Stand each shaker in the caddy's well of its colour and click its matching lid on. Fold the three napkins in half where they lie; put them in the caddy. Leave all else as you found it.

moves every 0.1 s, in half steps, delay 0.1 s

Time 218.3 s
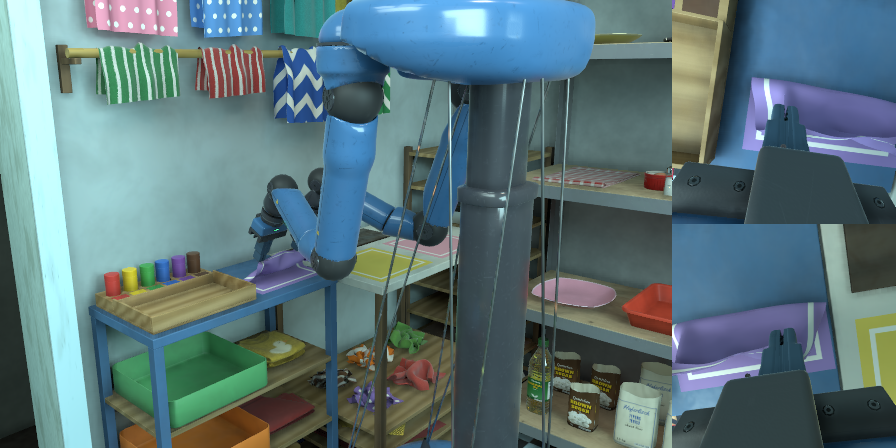C514 R472631694466589531568500573002e562604647 L447631668467589532569500573002e499604581

R526530476503500503500 L526530476
R521528481 L521528481502500501500
R515524485502500501500 L515522487503500503500
R508516491 L508516492
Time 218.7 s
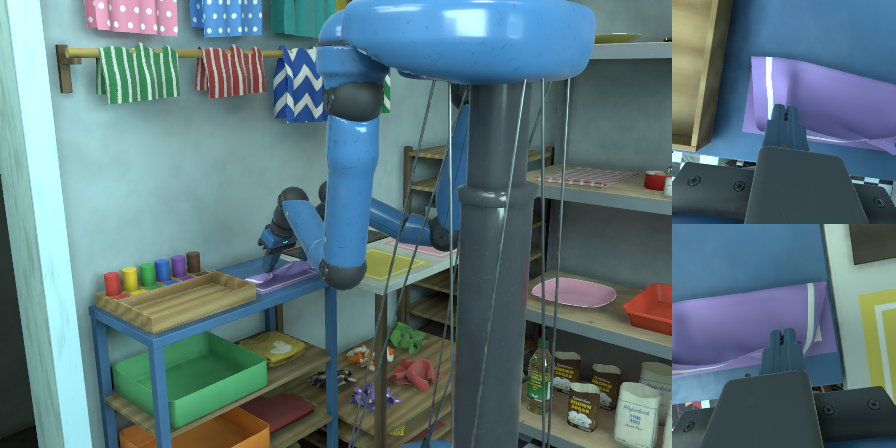C514 R477637688464587533568500573002e571606643 L453637663465587534569500573002e504606572

R504510495 L504510495
L503504497
hold
L500500500
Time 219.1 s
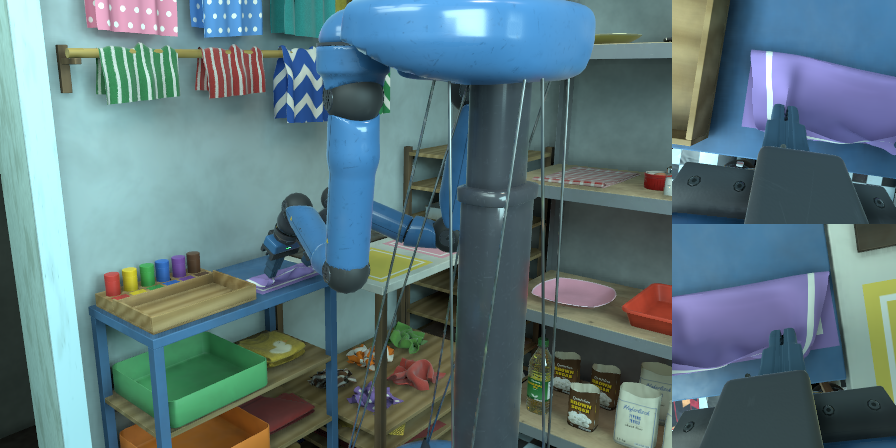C514 R478640687464587534568500573002e573607642 L454639662464587534569500573002e505607569

hold
hold
R500500500501500503500
hold
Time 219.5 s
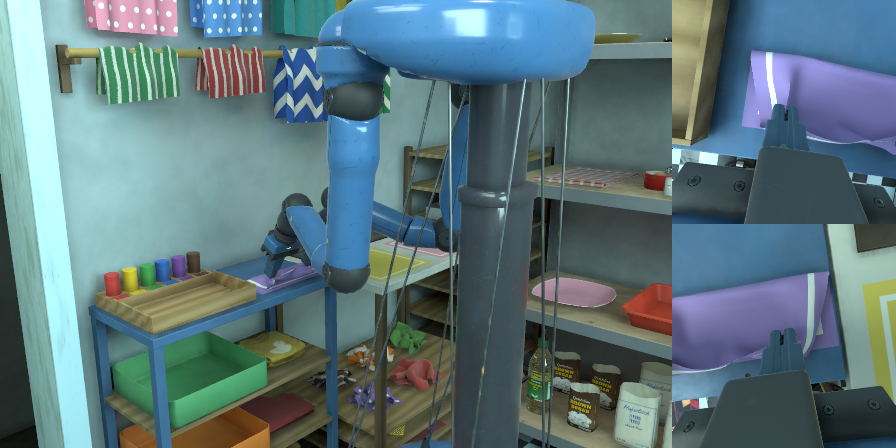C514 R478640687464587534568500573002e573607642 L454639662464587534569500573002e505607569

hold
hold
hold
hold
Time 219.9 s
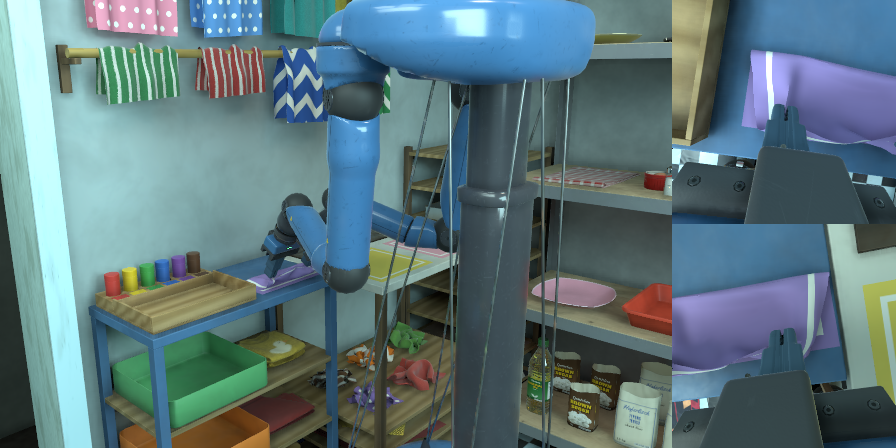C514 R478640687463586534568500573002e574607641 L454639662464587534569500573002e505607569

hold
hold
hold
hold
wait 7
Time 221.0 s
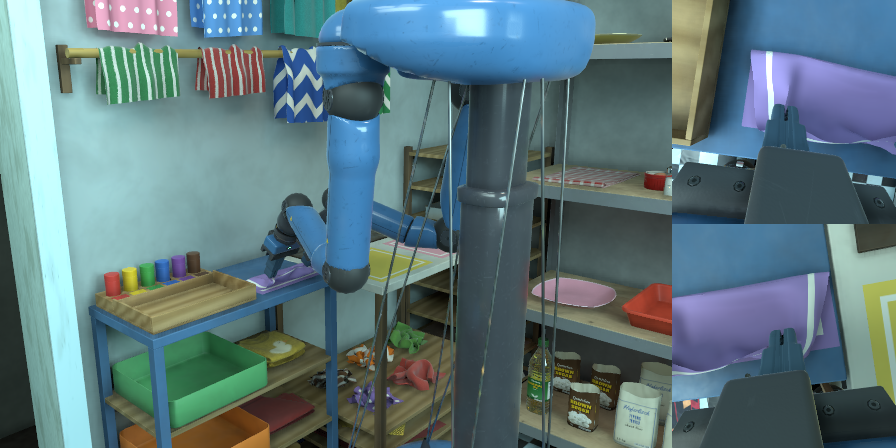C514 R478640687463587534568500573002e574607641 L454639662464587534569500573002e505607569

hold
hold
hold
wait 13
R500498500 L499498502502500501500
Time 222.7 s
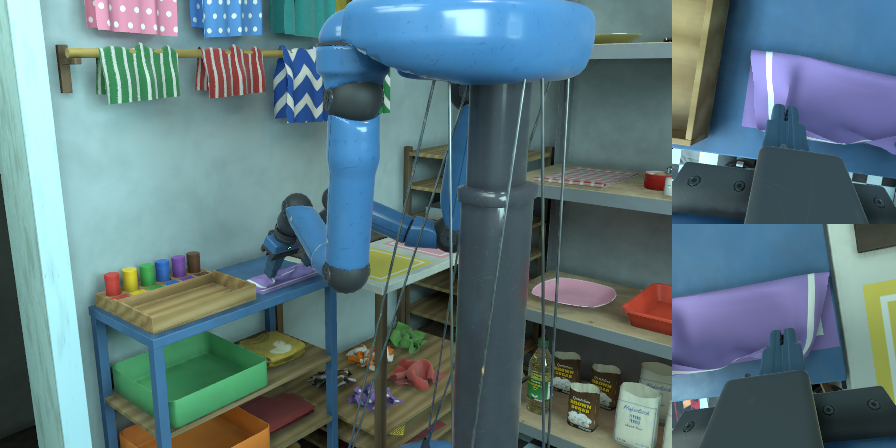C514 R478640687463587534568500573002e574607641 L454639662464587534569500573002e505607569

R498496504502500501500 L497496503503500503500
R495492507507502505500 L494494504507500505500
R492488508509502510500 L492490508508500508500
R490486509510500513500 L489486510510500511500
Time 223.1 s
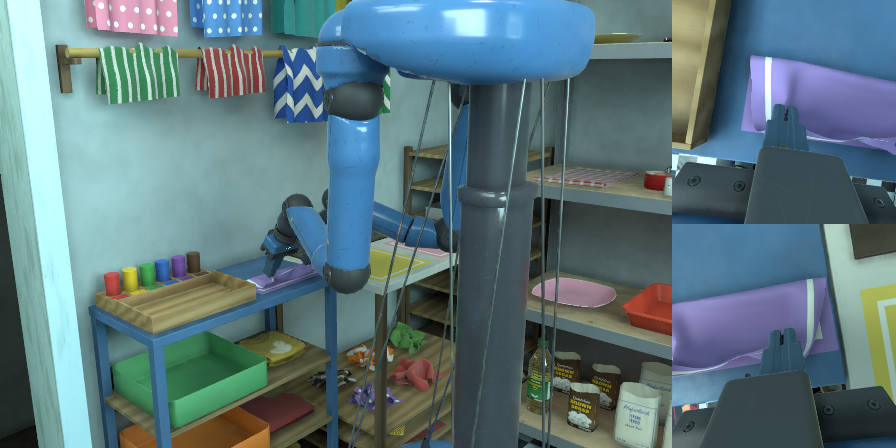C514 R478638688461584537569500572002e574607641 L453638662461584537569499573002e505607569

R488486512511500514500 L488486512513500515500
R485488513513500515500 L485490513513500515500
R485492513515500515500 L484492513513500515500
R487498514515500515500 L484498513513500515500
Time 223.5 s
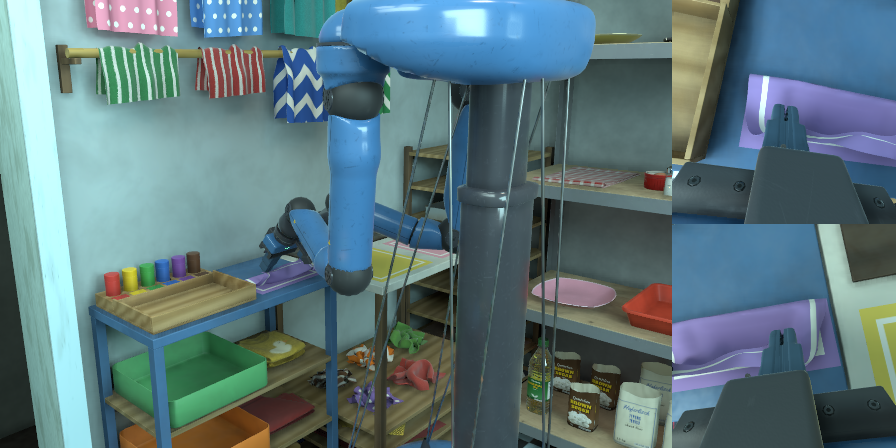C514 R475636691453576545569501572002e577607640 L450636665453576545569500573002e506607566

R487502514513500515500 L486504511513500515500
R488504512512500512500 L487506510512500512500
R492506509509500508500 L490504509511500509500
R495504507506500507500 L494502504506500507500
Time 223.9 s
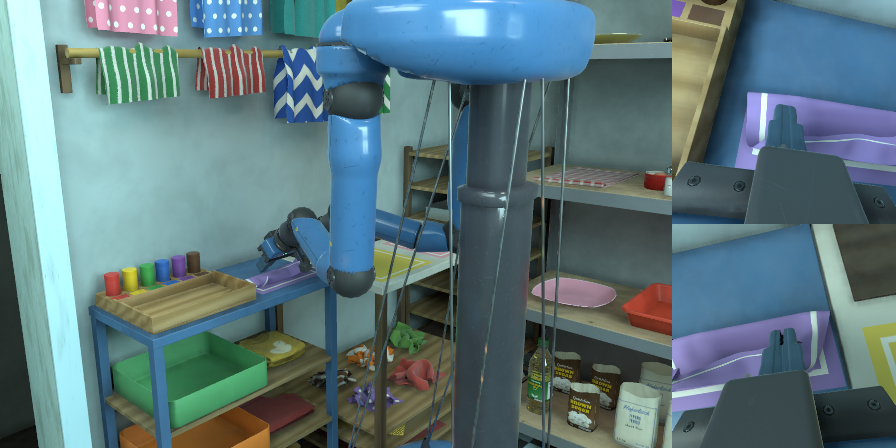C514 R472636694446566552569500572002e579607639 L447637668446567551569500573000e507607564

R498502504 L497502503503500503500
R499500502502500501500
R500498500502500501500
hold
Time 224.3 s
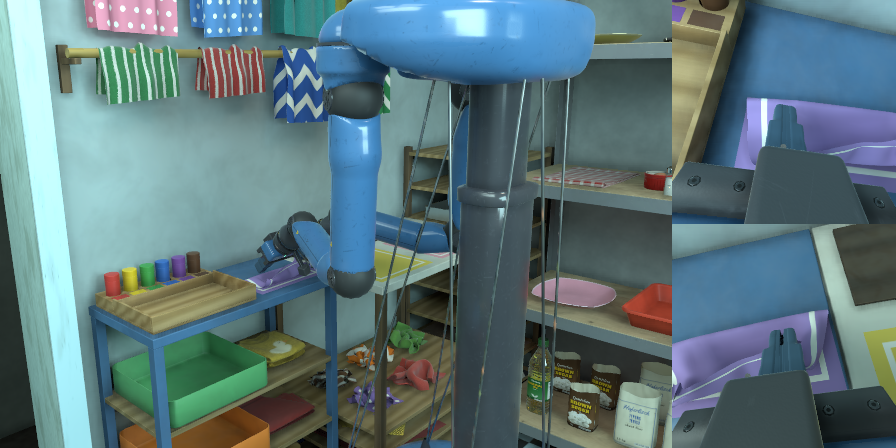C514 R472637695444564553569500572002e580607639 L446637668445564553569500573000e507607563

R500500500
hold
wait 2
L503498497498500499500
L505498493495500496500
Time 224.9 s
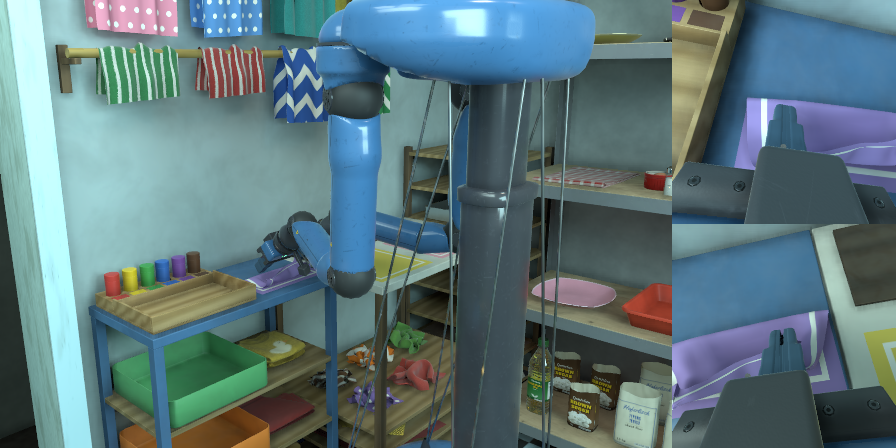C514 R472637695444564553569500572002e580607639 L447637668445565553569500573000e507607563

L510500487492500492500
L516500483490500489500
L524500475483500484500
L527498473480500480500
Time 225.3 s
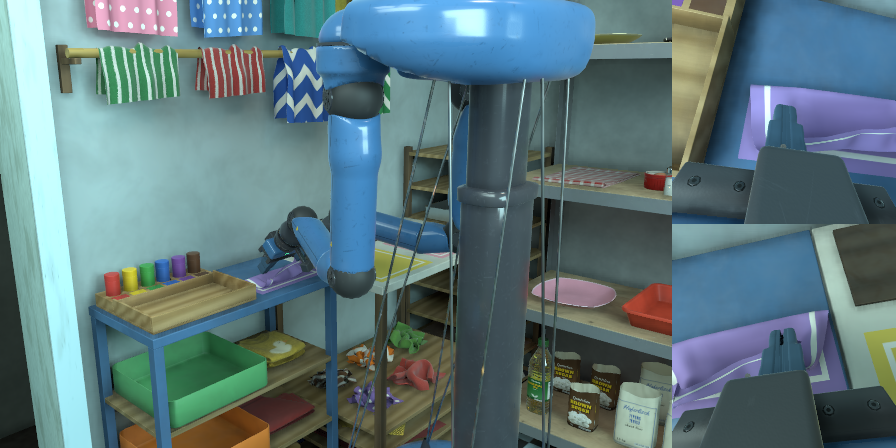C514 R472637695444564553569500572002e580607639 L450637665450572548569500573000e507607563

L528502471479500478500
L526504470479500478500
L522508475479500478500
L520514478477500477500
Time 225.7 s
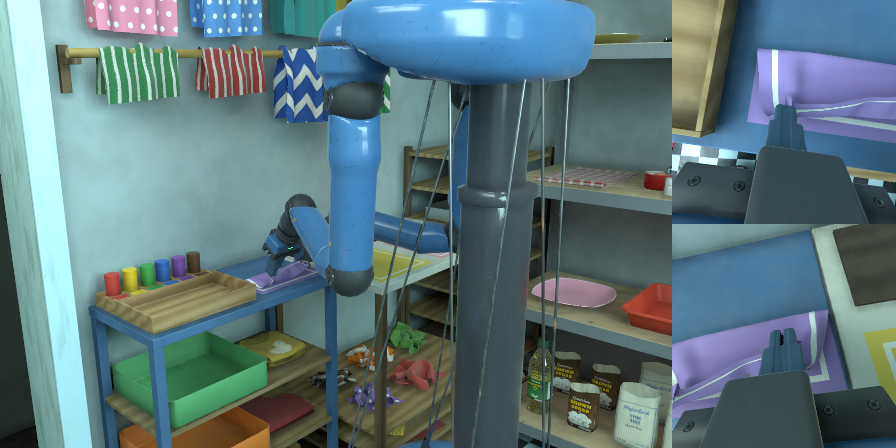C514 R472637695444564553569500572002e580607639 L456638659462586536569500573000e507607565

L517522481477500477500
L513524484479500478500
L513526484479500478500
L513524484480500480500
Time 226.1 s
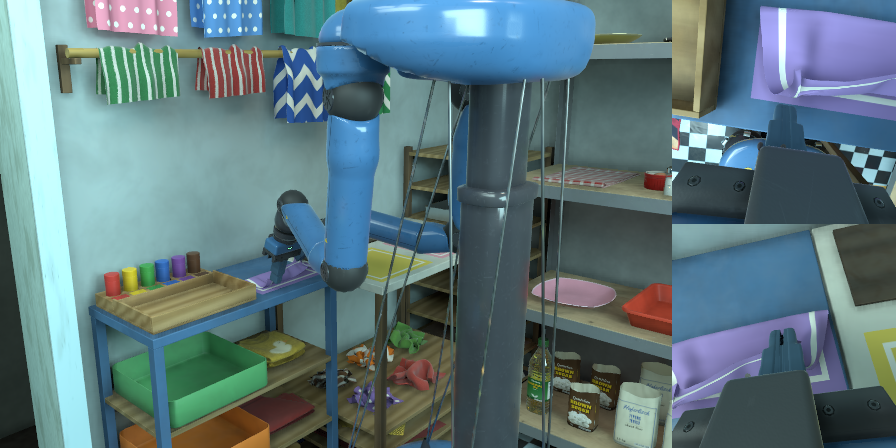C514 R472637695444564553569500572002e580607639 L459642655478595521569500573000e504607571

L510520487484500482500
L508514491487500485500
L506510492489500491500
L504506495493500495500
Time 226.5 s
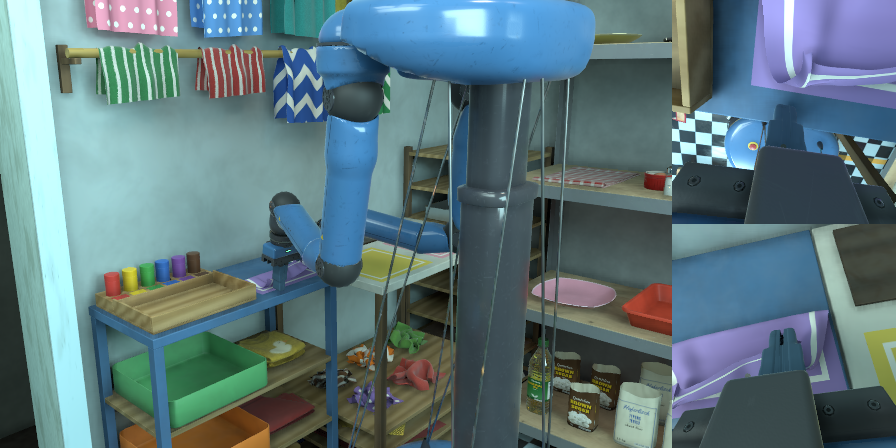C514 R472637695444564553569500572002e580607639 L461647652490599509569500573000e501606576

L500502500
L494500504
L490500509
L485498513
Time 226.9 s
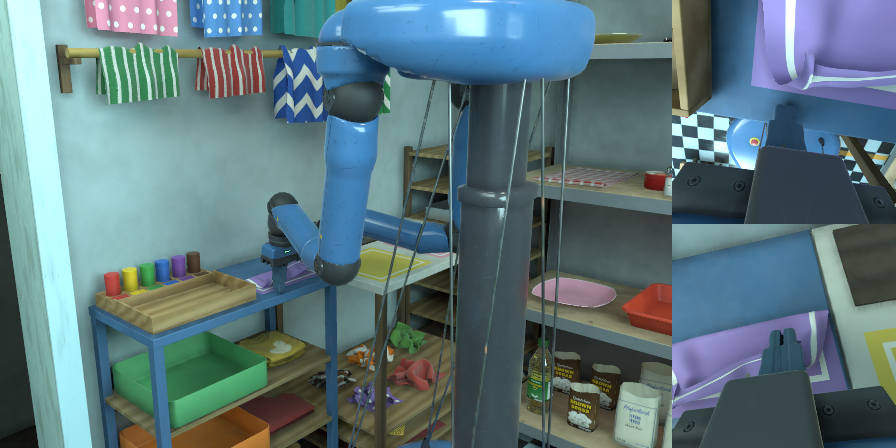C514 R472637695444564553569500572002e580607639 L461647652492599507569501573000e500605577

R499498502498500499500 L480498520
R496496505 L477500523
R492492508497500497500 L474500524
R489490510494500493500 L475500522
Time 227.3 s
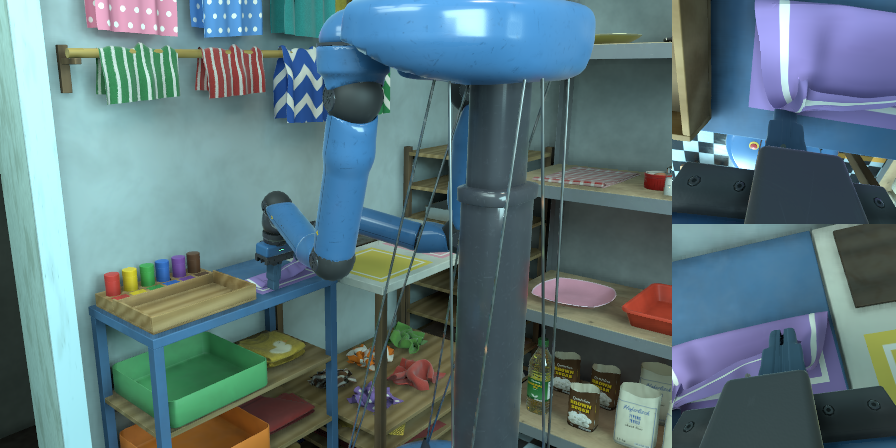C514 R471636695445565552569500572002e579607639 L456647657492599507569501573000e497604582

R483488514492500492500 L477498523
R481486518491500490500 L476498525
R480484520491500490500 L474498524
R479484519491500492500 L474496524
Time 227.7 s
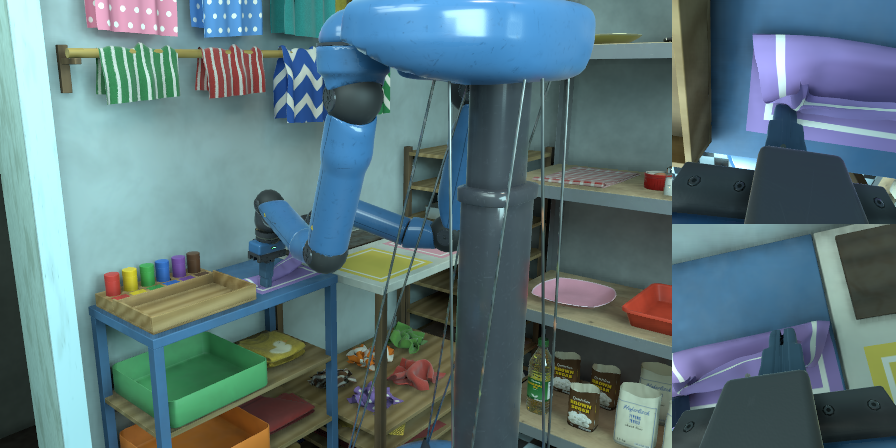C514 R467633699449571548569500572002e572607642 L451647662492599507569501573000e494602588

R478486521491500492500 L474496524
R477488523491500490500 L477496523
R474492524491500490500 L477496523
R474494526491500492500 L475496522
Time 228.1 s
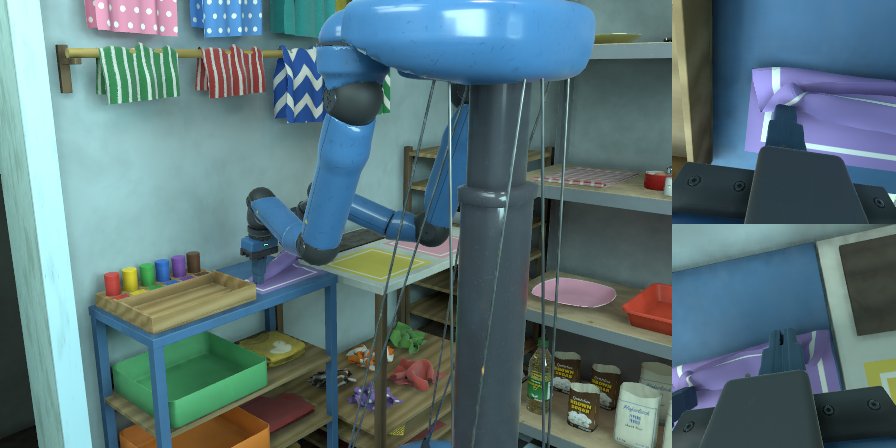C514 R462631704455578543569500572002e562604647 L445647667492599507569501573000e490599593

R471494527492500492500 L474496524
R472496525492500492500 L476496525
R478498521494500493500 L480496520
R484496517495500496500 L485498513
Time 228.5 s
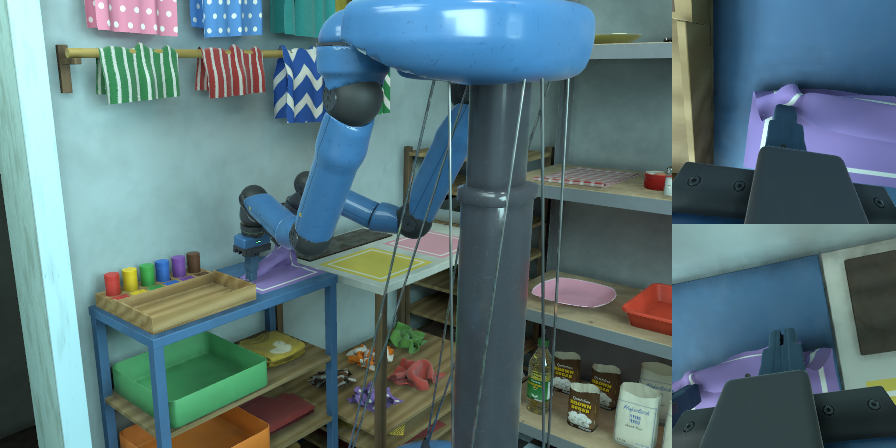C514 R456630709460583538569500572002e551600653 L440646672492599507569501573000e486595599

R489496510497500497500 L490498509
R493498506 L496498505
R497500501498500499500 L498498504
hold
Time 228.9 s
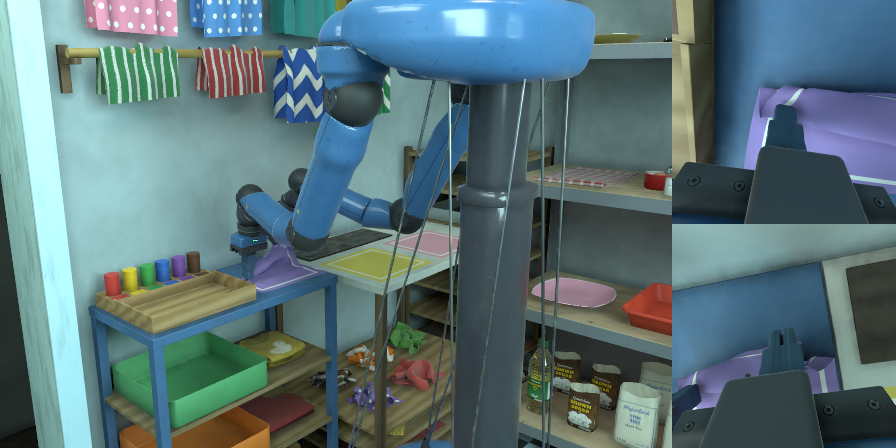C514 R454630712461585537569500572002e546598656 L438646674492599507569501573000e484593601

L500498500
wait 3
R499500502 L497500501
R497502503 L496500505
R492504508 L492500508501500498500
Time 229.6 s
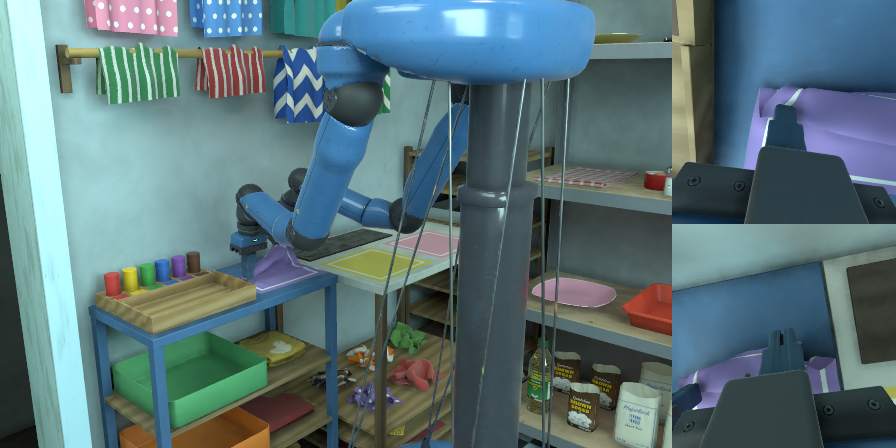C514 R453630712461585536569500572002e546598656 L437646674492599507569501573000e483593602

R489506510499500497500 L489500510
R485510513 L482502516
R484512517499498497500 L478502521
R481512518497498497500 L476502520
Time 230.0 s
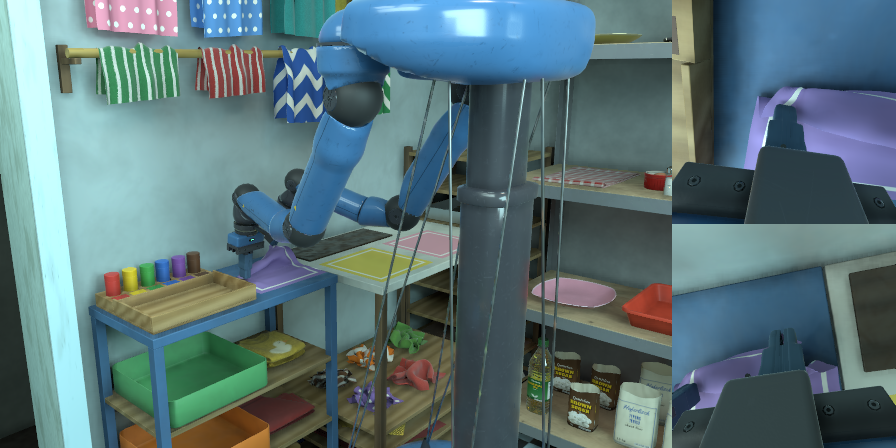C514 R451632714463586536569500572002e543596658 L435646677492599508569500573000e481591605

R481512518 L476500520500500500500
R481514518498500499500 L478500521
R484516517499500497500 L478500521
R485516515499500497500 L478500521
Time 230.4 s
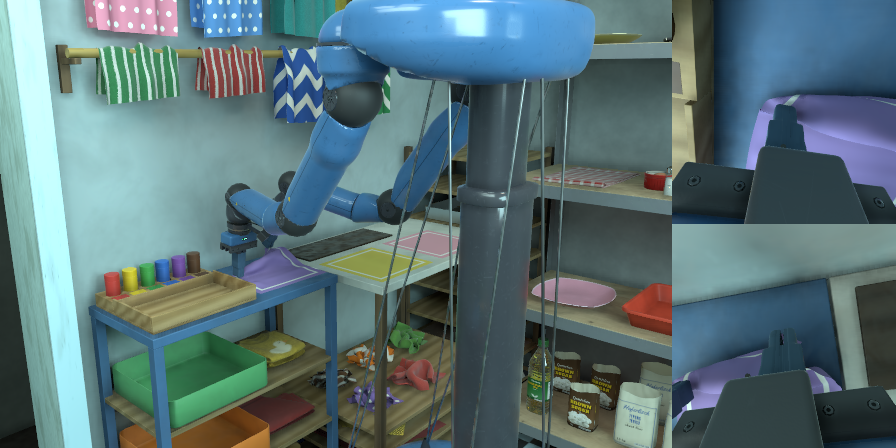C514 R447635718464587534568500573002e538592661 L429647682493599507569500573000e477585610

R485518515498500499500 L478500521
R487520514498500499500 L478500521502500501500
R488522512498500499500 L476500520503500503500
R488522512498500499500 L476500520
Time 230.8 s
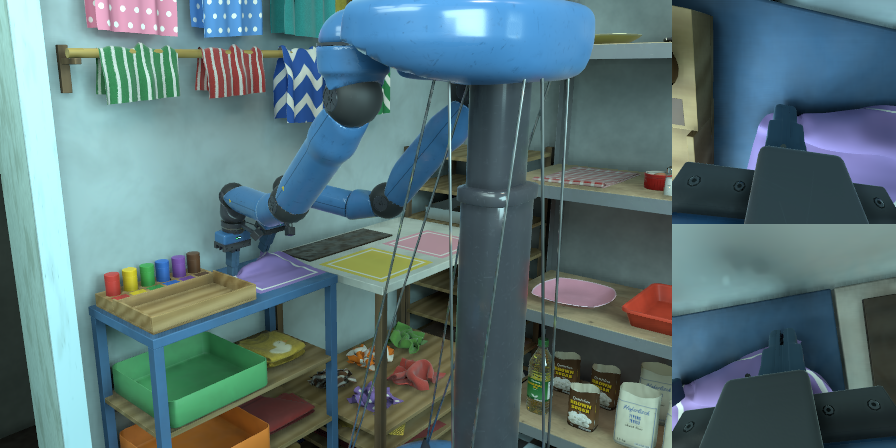C514 R443639722465588533568500573002e534589664 L424647686493599508569500573000e472579616

R488522512499500497500 L477500518502500501500
R491518511 L479498517502500501500
R492514508498500499500 L485500513
R495508507 L492498509501500503500
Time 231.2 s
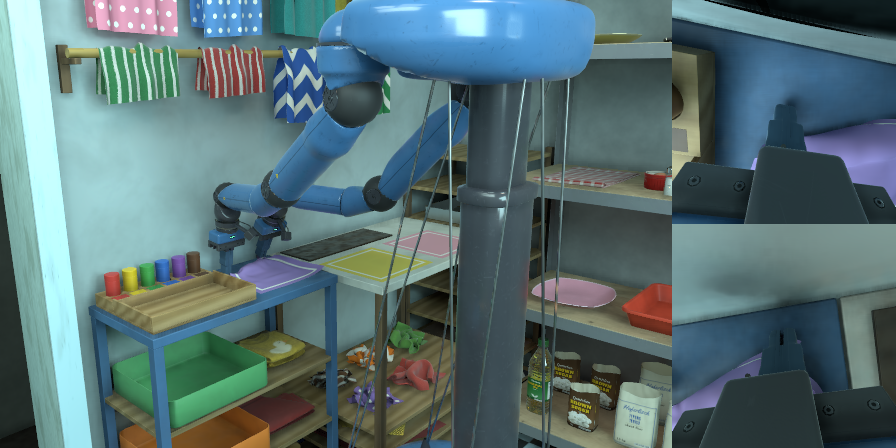C514 R441644724467589532568499573002e530585667 L419647691491599509569500573000e468570621

R498504504 L496498505
hold
hold
hold
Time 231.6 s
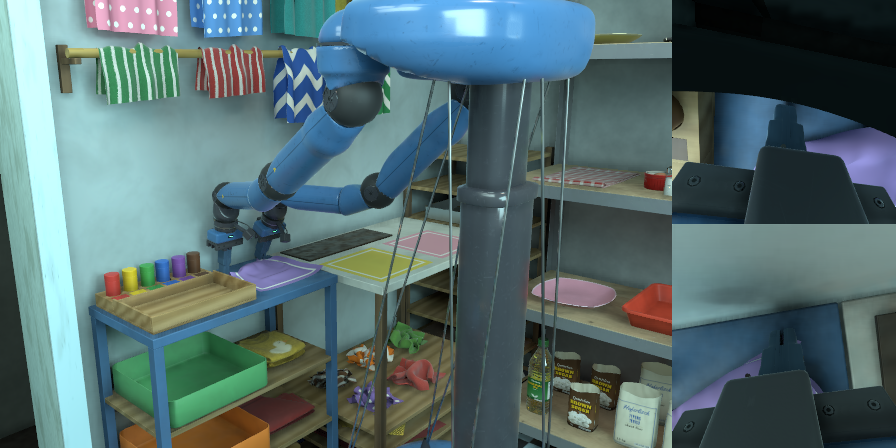C514 R440646725467589531568500573002e529583668 L418647692490599509569500573000e467567623

hold
R498502499 L500494500
R498504499 L501486498
R501504498 L502476496
R501506498500502500500 L503466497500500500540
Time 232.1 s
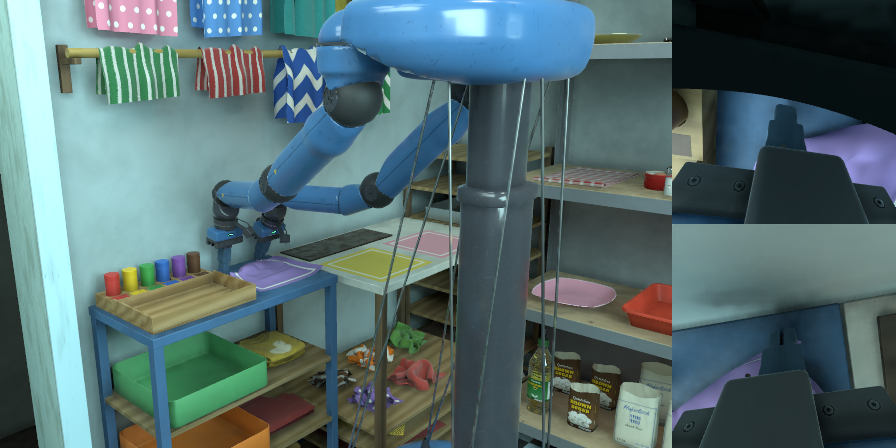C514 R440646725467589531568500573002e529583668 L418645692490599509569500573000e467569622

R500506500 L509460493500502500540
R500504500500500500508 L515460491500506500540
R504502502 L514476493498514499540
R507502505500500500516 L508490497498520499540
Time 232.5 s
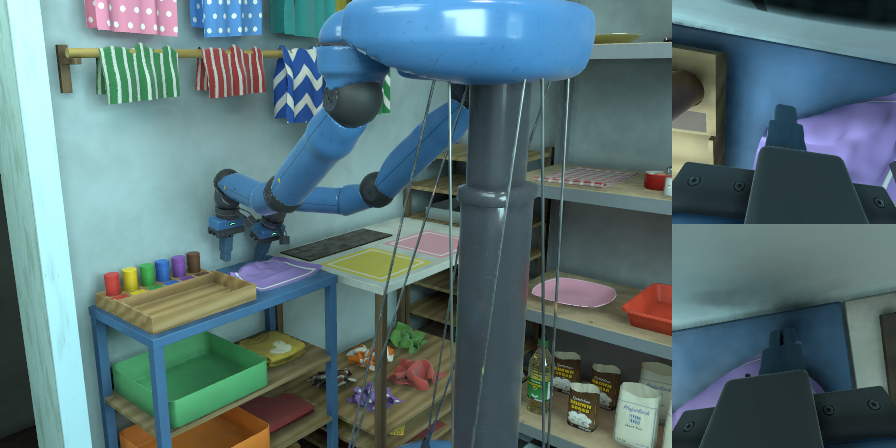C514 R440647725467589531569500573002e528583668 L420637690490599510571500570003e470574618

R506502507 L504498500500520500536
R506502507501500498523 L503500499500520500500
R507502505 L505498498498522499500
R507502505500500500509 L506498496498522499500
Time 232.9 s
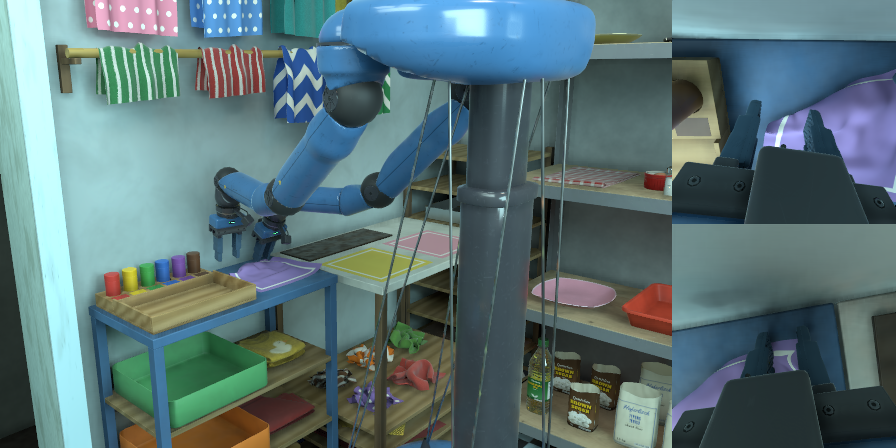C514 R441647726467589532569499573027e529583669 L421636690492599511582500558046e470576617

R507502505 L506498496500520500500
R507502505498500499510 L505498498500520500500
R508502508 L504498500498522499500
R507502505 L505500498498522499500
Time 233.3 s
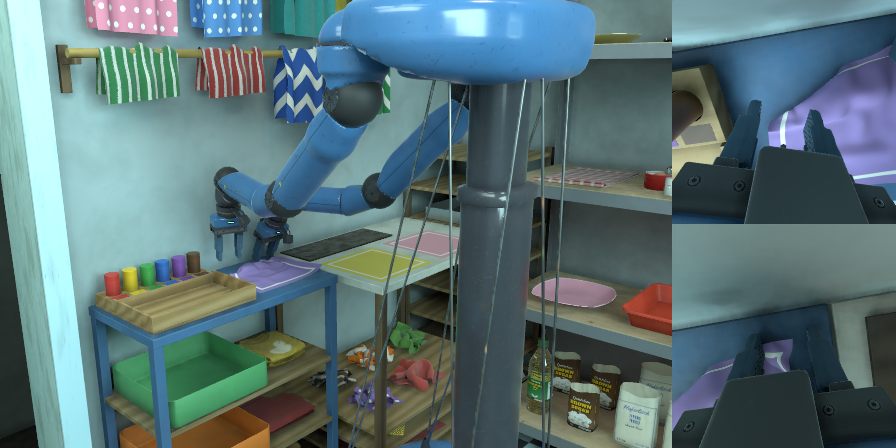C514 R442647728467589531569500573046e530584669 L423636690494599511590500543046e471577616

R508494501 L506500496500522500500
R511486496 L508500497500522500500
R511468490 L508498497500520500500
R517456481 L508498497500520500500
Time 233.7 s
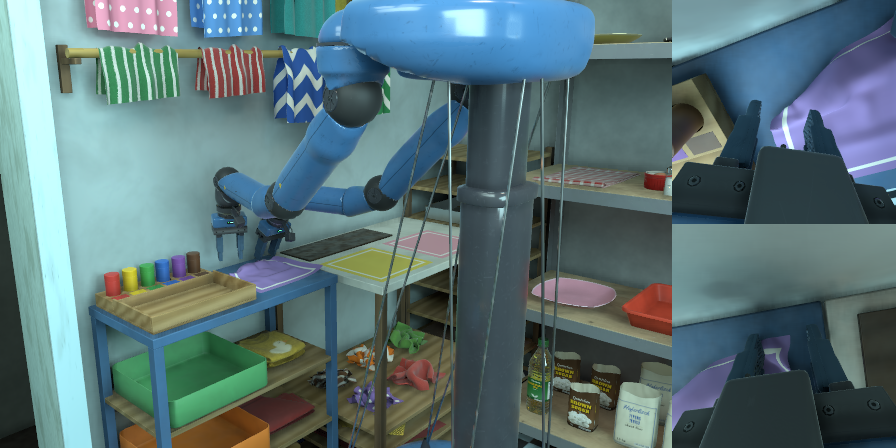C514 R444645727468589531569500573046e531585669 L424636689496599512596500527046e471577616

R521458476501492498500 L508500497500520500500
R520470474500482496500 L508500497497522501500
R513484480501474494500 L508498497497522501500
R507494488501470492500 L508498497500520500500
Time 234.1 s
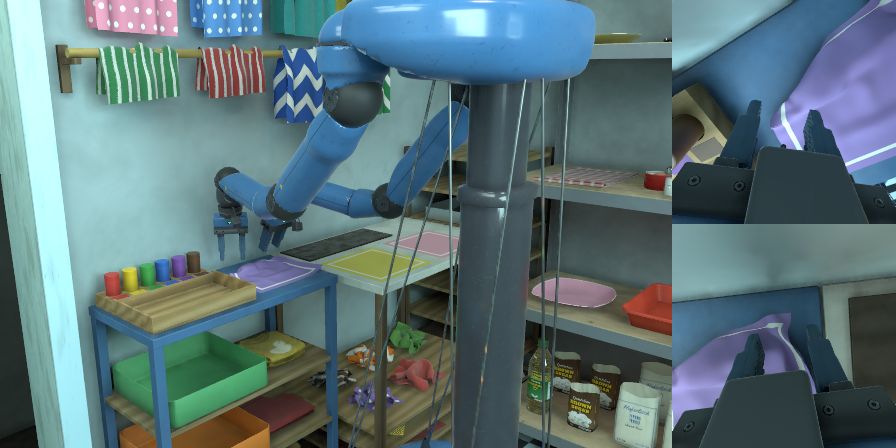C514 R448637722466590528562498579046e536590665 L426636688498599511599501511046e471578615

R507498490500470491500 L506500496500520500500
R505498489500468491500 L506500496500522500500
R505498489500468491500 L508500497500522500500
R507500490500468491500 L508500497498520499500
